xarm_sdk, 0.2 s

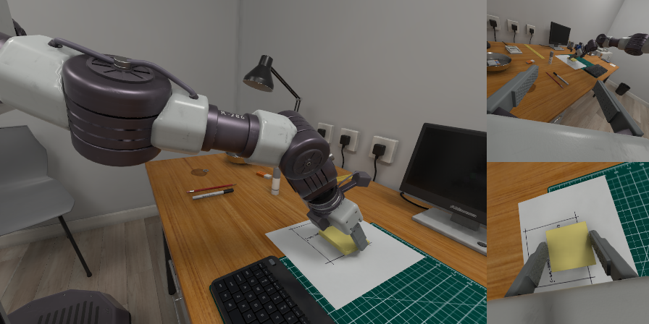R 756 -437 35, 64 0 -77, 0 -100 0, 75. L 370 144 206, 65 -76 -7, -76 -65 5, 104. Camera 346 -697 348, 45 83 -34, 89 -46 4
right.set_servo_cartesian([756.2, -437.5, 34.9, -179.9, -39.6, 0.1])
right.set_gripper_position(611)
left.set_servo_cartesian([369.7, 144.4, 206.0, 144.8, -84.7, -14.1])
left.set_gripper_position(850)

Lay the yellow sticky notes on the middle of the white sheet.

right.set_servo_cartesian([756.2, -436.8, 24.6, -180.0, -39.7, 0.1])
right.set_gripper_position(531)
left.set_servo_cartesian([369.7, 144.2, 206.0, 144.8, -84.8, -14.2])
